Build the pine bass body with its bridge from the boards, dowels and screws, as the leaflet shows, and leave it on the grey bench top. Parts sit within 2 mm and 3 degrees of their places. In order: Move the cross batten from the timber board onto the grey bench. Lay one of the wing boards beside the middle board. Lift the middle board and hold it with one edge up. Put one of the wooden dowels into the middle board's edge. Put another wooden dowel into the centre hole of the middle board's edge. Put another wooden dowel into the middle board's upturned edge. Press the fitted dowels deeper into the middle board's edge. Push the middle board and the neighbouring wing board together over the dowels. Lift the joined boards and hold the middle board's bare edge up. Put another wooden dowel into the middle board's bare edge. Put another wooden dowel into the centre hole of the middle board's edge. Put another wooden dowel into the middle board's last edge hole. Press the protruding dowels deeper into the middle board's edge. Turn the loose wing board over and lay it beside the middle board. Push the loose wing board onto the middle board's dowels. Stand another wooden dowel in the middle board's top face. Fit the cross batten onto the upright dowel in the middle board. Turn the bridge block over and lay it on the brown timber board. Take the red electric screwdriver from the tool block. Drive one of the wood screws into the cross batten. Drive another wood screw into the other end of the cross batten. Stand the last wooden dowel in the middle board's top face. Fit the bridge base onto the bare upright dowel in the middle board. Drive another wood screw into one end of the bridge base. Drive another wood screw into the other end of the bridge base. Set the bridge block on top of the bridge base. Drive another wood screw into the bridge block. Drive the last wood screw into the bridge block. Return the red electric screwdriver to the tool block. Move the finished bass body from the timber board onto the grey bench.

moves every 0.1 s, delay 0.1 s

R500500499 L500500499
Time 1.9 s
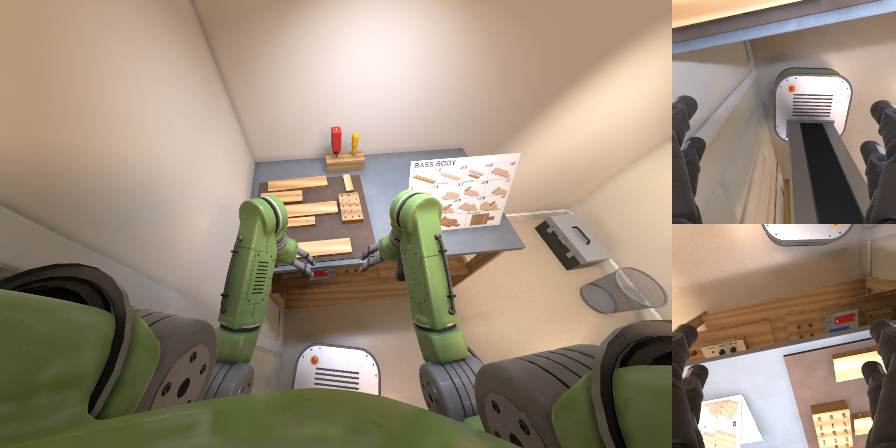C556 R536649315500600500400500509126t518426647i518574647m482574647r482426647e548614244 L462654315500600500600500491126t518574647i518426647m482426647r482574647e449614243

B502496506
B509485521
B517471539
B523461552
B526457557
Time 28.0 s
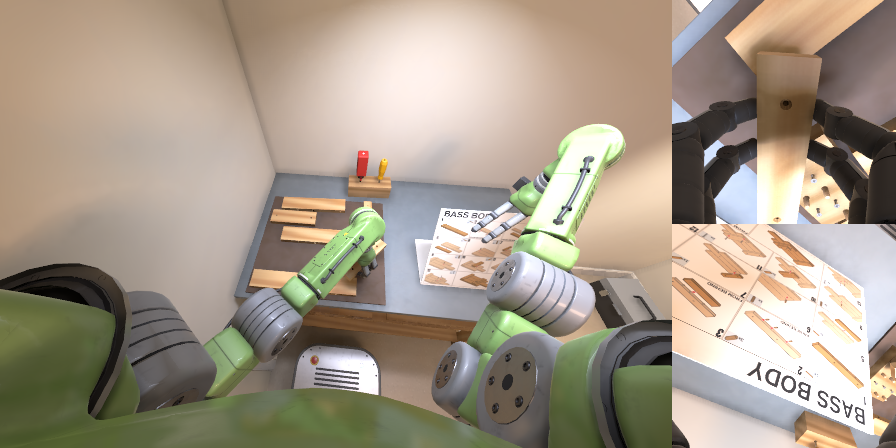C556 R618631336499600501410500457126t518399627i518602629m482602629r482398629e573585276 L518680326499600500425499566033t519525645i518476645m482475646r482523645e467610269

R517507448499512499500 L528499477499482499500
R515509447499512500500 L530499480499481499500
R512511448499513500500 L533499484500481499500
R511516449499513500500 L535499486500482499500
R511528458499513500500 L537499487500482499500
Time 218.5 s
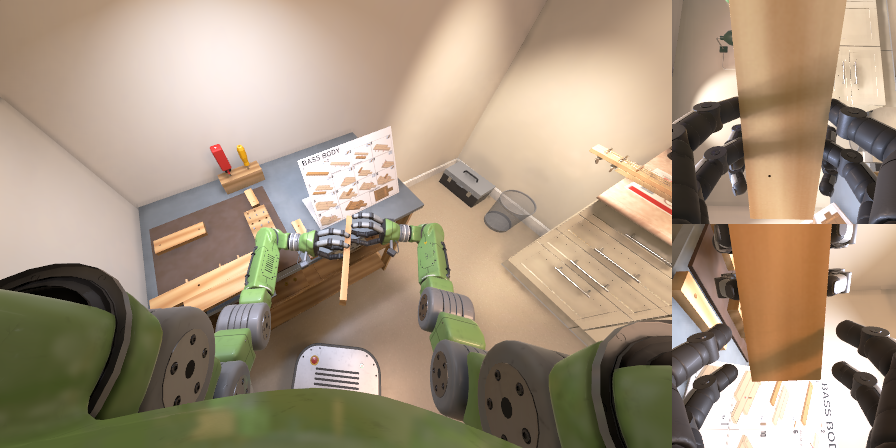C556 R515662352400500509500400500079t518453646i518548647m482548646r482452646e559631278 L505662336600499491501600501056t519536646i518464646m482464646r482536646e449633270

R529499497
R514499498
hold
R499499498
L499499499
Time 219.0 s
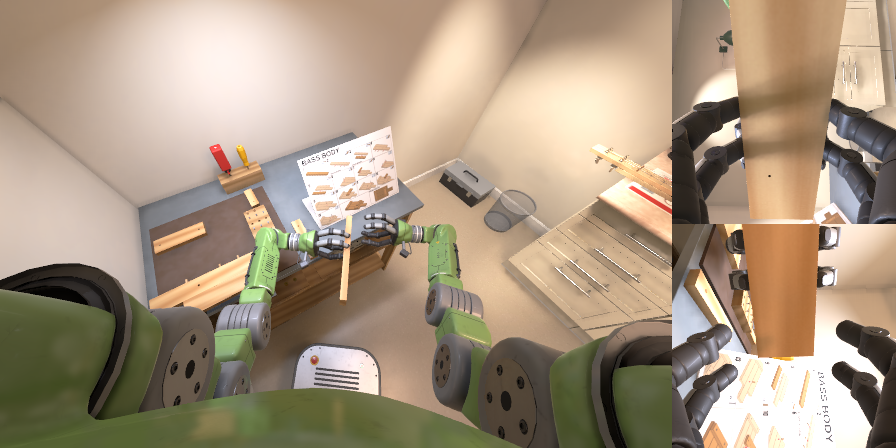C556 R524662352400500509500400500079t518453646i518548647m482548646r482452646e562630280 L505662336600499491501600501056t519536646i518464646m482464646r482536646e448633270

B501501504
B503504515
B506507531
B510511546
B512514558
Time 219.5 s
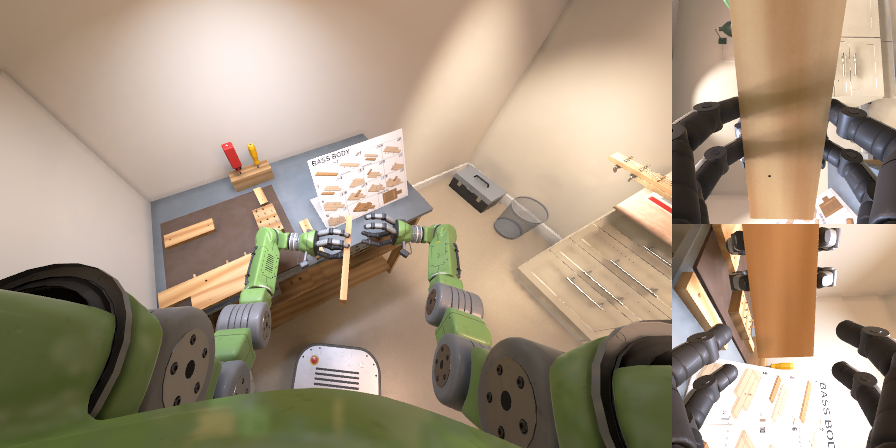C556 R523661352400500509500400500079t518453646i518548647m482548646r482452646e563630279 L505662337600500491500600501056t519536646i518464646m482464646r482536646e449633272

R496500501 B514516566
B514517570
B514517569
B512515562
B510513552
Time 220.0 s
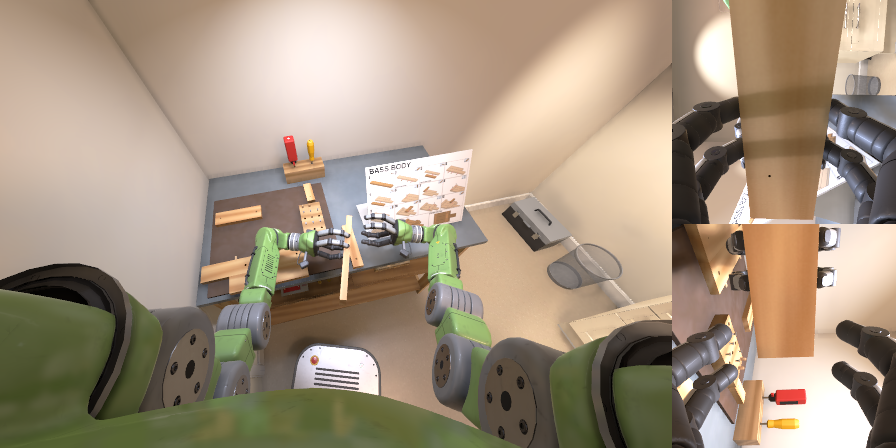C556 R524662351400500508500400500079t518453646i518548647m482548646r482452646e565629276 L505662336600499491501600501056t519536646i518464646m482464646r482536646e451633270

B508509539
B505505524
hold
hold
hold
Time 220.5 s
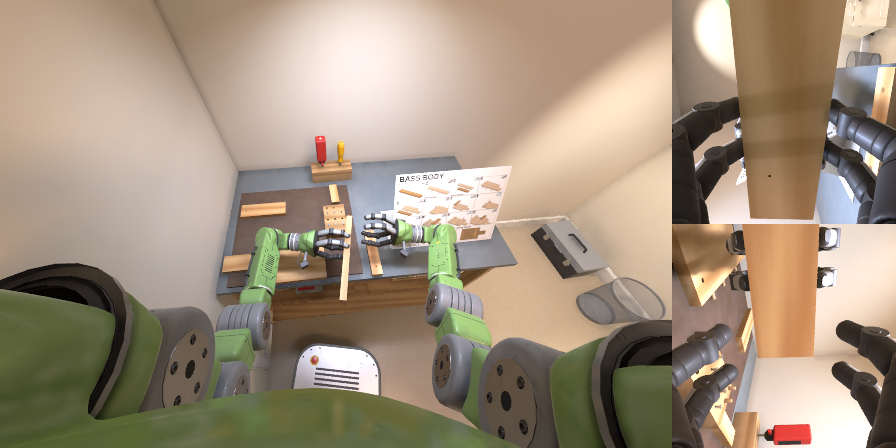C556 R524662351400500508500400500079t518453646i518548647m482548646r482452646e563629279 L506662336600499491501600501056t519536646i518464646m482464646r482536646e449633270

hold
hold
hold
Rt500496500i500503500m500503500r500496500 L493499502500500505500
Rt500490501i500509500m500509500r500491500 L487498504501500512500
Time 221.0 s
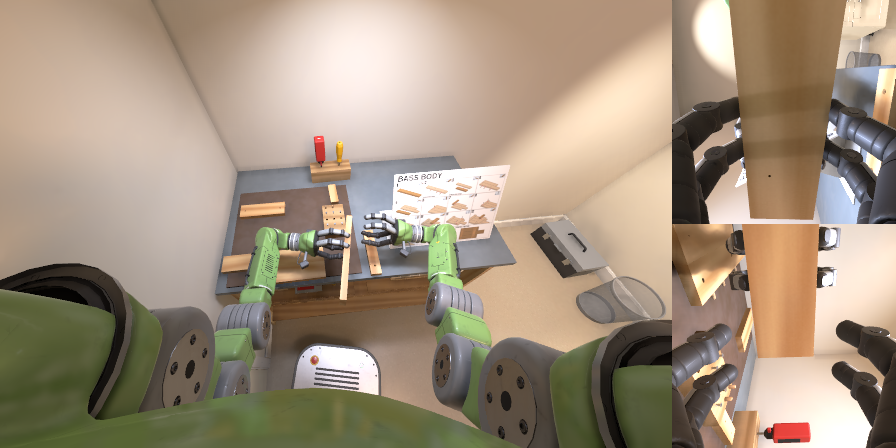C556 R524662352400500509500400500079t518453646i518548647m482548646r482452646e563629280 L505662336600500491500600501056t519536646i518464646m482464646r482536646e449633270

Rt500485500i500514500m500514500r500486500 L482496506501500518500
Rt500484500i500517500m500517500r500483500 L478496507501500521500
Rt500483500i500518500m500518500r500482500 L476497508501498523500
Rt500485498i500518497m500518497r500482497 L477497510501496523500
Rt500484494i500517493m500517493r500483493 L478498514500492521500
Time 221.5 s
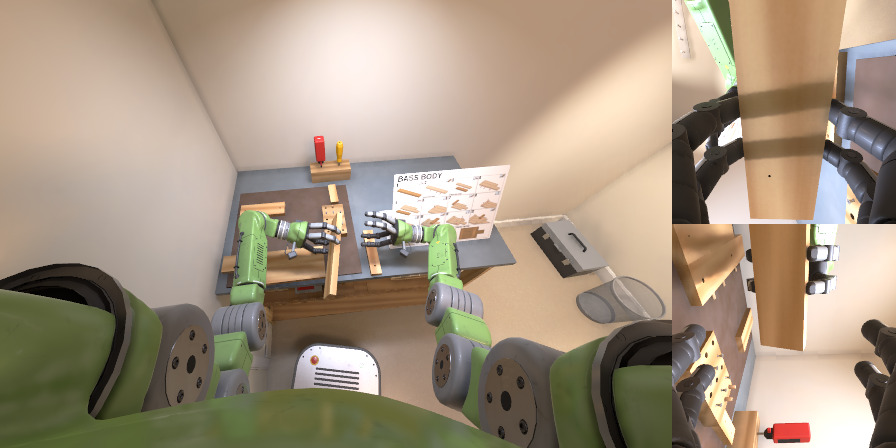C556 R524662352400500508500400500125t518430647i518570647m482571647r482429647e563629280 L494662341593536494464593502056t519536646i518464646m482464646r482536646e447629269

Rt500486492i500514492m500514492r500486492 L479499518500488520500
Rt500490494 L480499522499485518500
Rm500505497 L481499524498484517500
L483499523498484517500
L484500521497483517500
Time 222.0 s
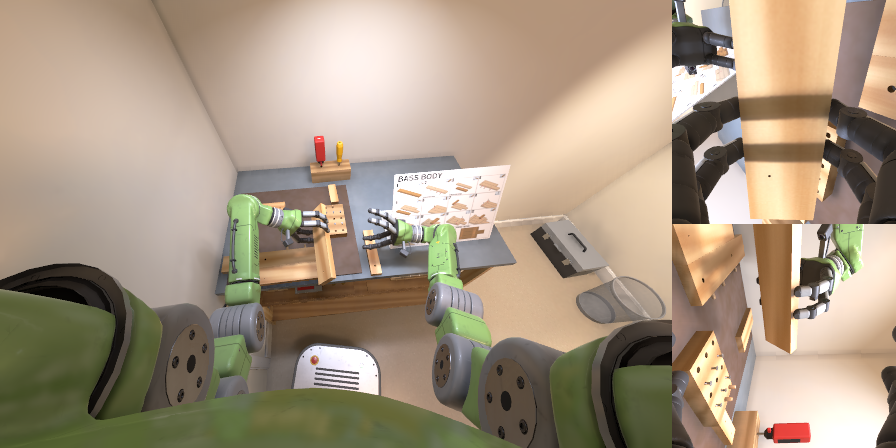C556 R524662352400500509500400500126t518413638i518587639m482587639r482413638e563629280 L482663353575565513436576487056t519536646i518464646m482464646r482536646e447627268

L485501518495483516500
R499498499501499499500 L487500514494483516500
R495493500505495496500 L488501509494483516500
R490486501509490491500 L488502504493483516500
R483479503514485486500 L488502500492484515500
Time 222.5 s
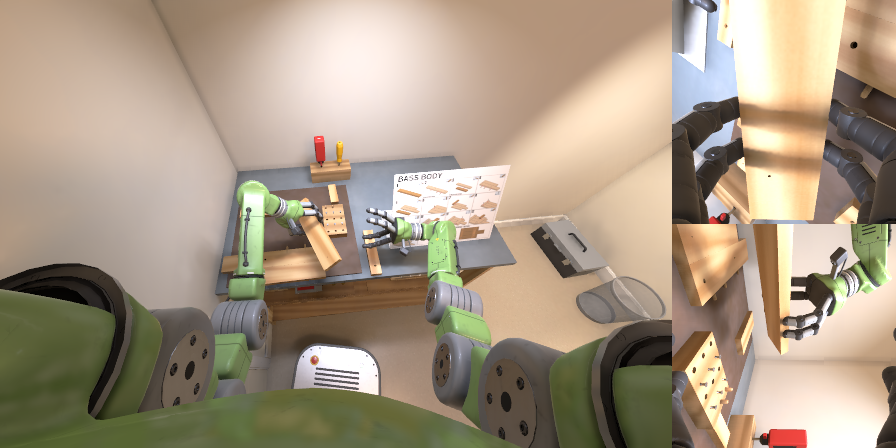C556 R522660352400504504496400495126t518413638i518587638m482587638r482413638e562629281 L474665361546586524425551459056t519536646i518464646m482464646r482536646e449625270

R478475504517481483500 L487503496491484514500
R477476504519479481500 L486504493490483513500
R476480503519479481500 L485504491489483513500
R476487503519479481500 L485504490488484512500
R476492503519479481500 L483504490487484511500
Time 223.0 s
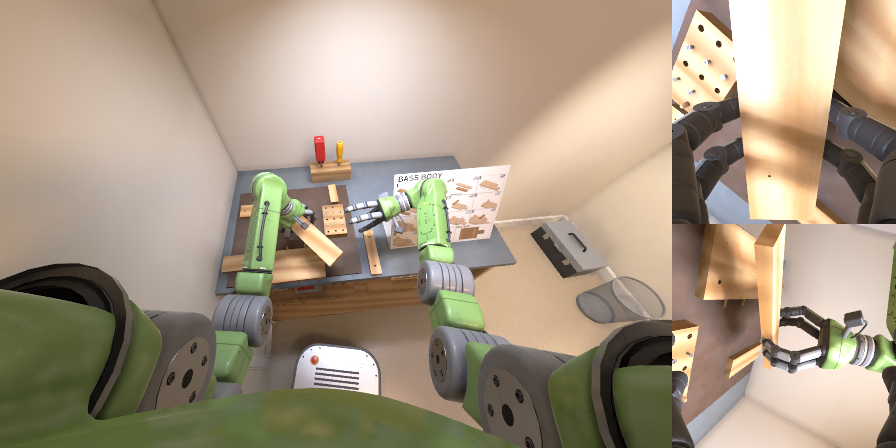C556 R511650353411539476473413458126t518413638i518587638m482587638r482413638e557620290 L466667358516597516433523429056t519536646i518464646m482464646r482536646e451621272

R476497503519479481500 L482505493488482509500
R476501502519479481500 L480507497490480507500
R476505502520479481500 L477508503493479505500
R475509501520479481500 L475509507496478502500
R475514501519479481500 L475510509499477500500t500468490
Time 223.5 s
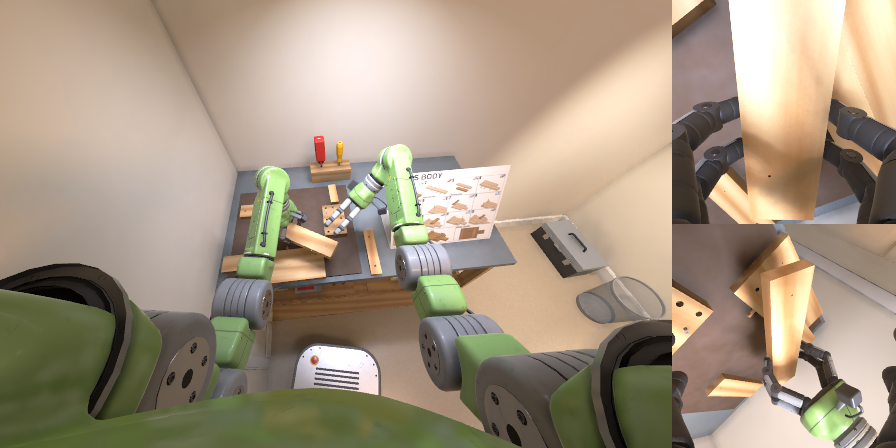C556 R499652355443576468473446421126t518413638i518587638m482587638r482413638e544613298 L454672357500600500461500408056t519536646i518464646m482464646r482536646e452617279

R475520501519479481500 L475511509500476500500
R476525500520479481500 L475511509501476500500
R476530500520480481500 L476513508501477500500
R479531500518482483500 L481519506501482500500
R482530499516484485500 L487524504501487500500
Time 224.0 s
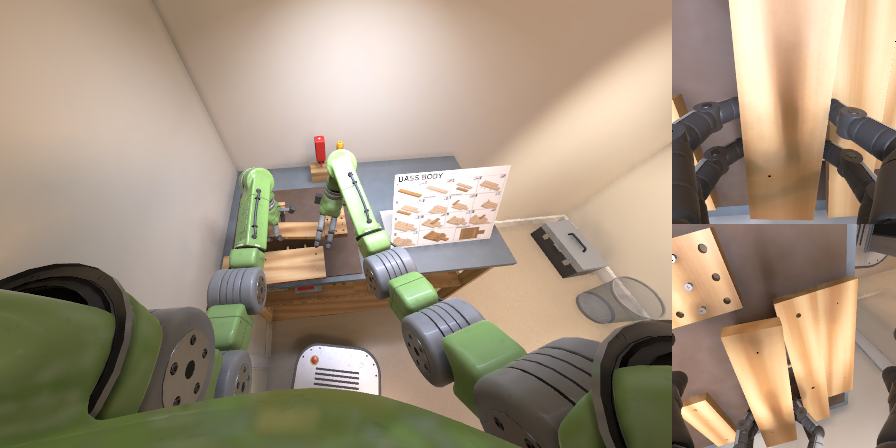C556 R487666356483597484496483401126t518413638i518587638m482587638r482413638e528618296 L441679362501600500504500400056t519536646i518464646m482464646r482536646e448616284

R487525499513487489500 L494525502
R491519499510491492500 L500520500501498500500
R496510499506495496500 L502511499
hold
hold
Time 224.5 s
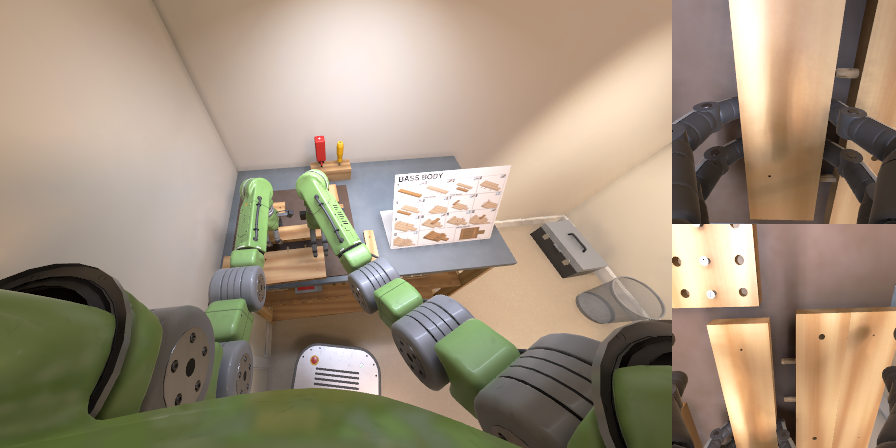C556 R482676357501600500513500401126t518413638i518587638m482587638r482413638e520622290 L439690363501600500513500401056t519536646i518464646m482464646r482536646e447619286

hold
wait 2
R501499498
L501498498
hold
hold
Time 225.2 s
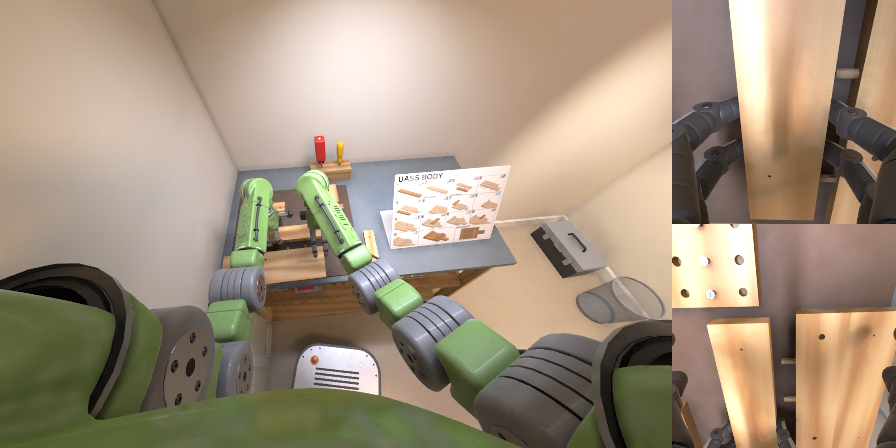C556 R482676357500600500512500401126t518413638i518587638m482587638r482413638e521622290 L439689363501600500513500401056t519536646i518464646m482464646r482536646e447619286

hold
L502503499t500475493i500539486m500539486r500461486
L502507498500500501500t500481496i500531491m500531491r500469491
L501510498t500485497i500526493m500526493r500474493
L501511498t500487498i500522495m500522495r500478495
L501509498t500489498i500519496m500519496r500480496
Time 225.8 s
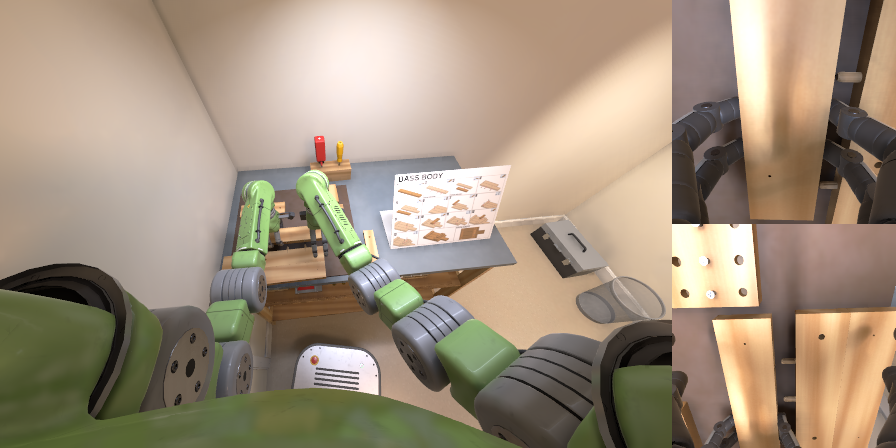C556 R482676357500600500512500401126t518413638i518587638m482587638r482413638e520622290 L439692363500600500513500401057t519537646i518464646m482464646r482537646e447620286

L501506499t500490499i500517497m500517497r500482497
L501503499t500491499i500516497m500515497r500483497
Li500514497m500514497r500484497
Lt500491499i500513498r500485498
Lt500492499m500513498
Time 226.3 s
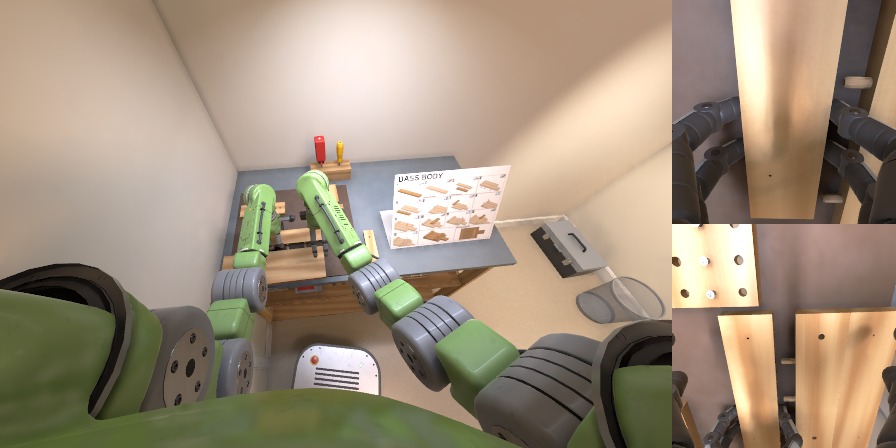C556 R482676357500600500512500401126t518413638i518587638m482587638r482413638e520622290 L439696363500600500513500401058t519538647i518464646m482464646r482538646e447621287

Lr500486498
Li500513498
L501500498i500512498m500512498
hold
Lt500493499
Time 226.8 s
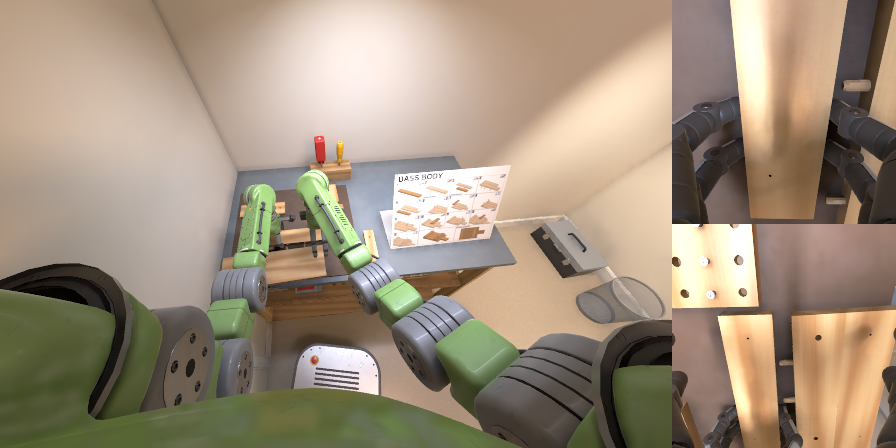C556 R482676357500600500512500401126t518413638i518587638m482587638r482413638e520622290 L439696363500600500513500401058t519538647i518463646m482463646r482538646e447621286

hold
hold
hold
L500499498500499500500
L499498498500498500500
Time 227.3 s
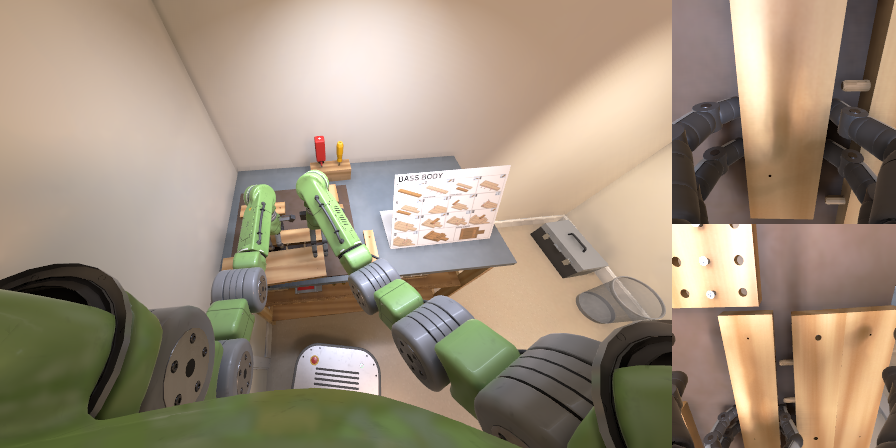C556 R482676357500600500512500401126t518413638i518587638m482587638r482413638e520622290 L439696363500600500513500401059t519538647i518463646m482463646r482537646e447621286

L498498498500498500500
L498499498500498500500
hold
L500500499
hold
